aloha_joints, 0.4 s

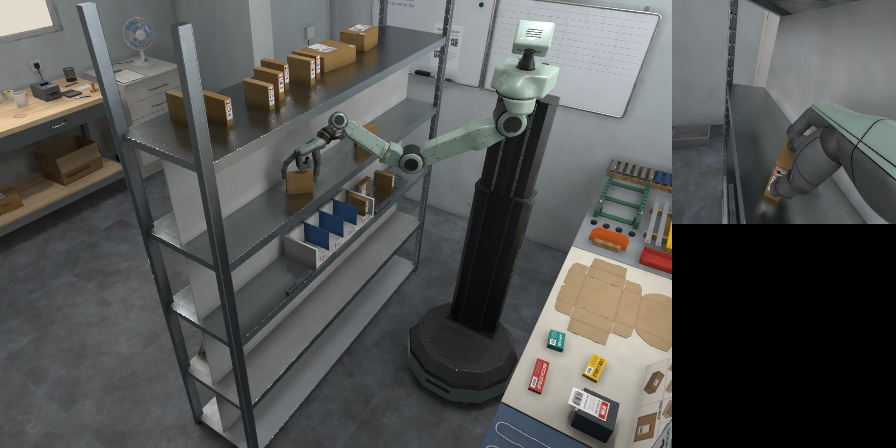R joints 62 55 67 35 -81 -12, 579 -608 456, 37 16 -91, 77 -60 21, 62, tips 11 14 150, 27 50 77, 5 140 148, -13 45 71. Torso joints 827. Base. Camera 1878 478 1440, -66 -47 -58, -59 81 1
[1.087, 0.953, 1.174, 0.612, -1.414, -0.204, 0.54, 0.011, 0.014, 0.150, 0.027, 0.050, 0.077, 0.005, 0.140, 0.148, -0.013, 0.045, 0.071, 0.827, 0.000, 0.000, 0.000]

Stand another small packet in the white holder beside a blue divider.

[1.082, 0.944, 1.234, 0.607, -1.448, -0.175, 0.41, 0.010, 0.027, 0.150, 0.027, 0.050, 0.078, 0.006, 0.129, 0.151, -0.013, 0.045, 0.071, 0.827, 0.000, 0.000, 0.000]
